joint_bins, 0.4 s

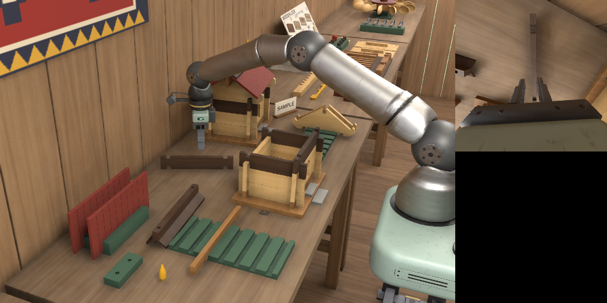R joints 15 60 3 56 -3 64 -38, 707 -158 91, -1 1 -100, 44 -90 -1, 24. Torso joints 532. Base. Camera 78 1155 787, 34 -83 -45, -92 -38 1

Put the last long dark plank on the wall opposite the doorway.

126 141 126 110 128 133 136 57 128 128 128 128
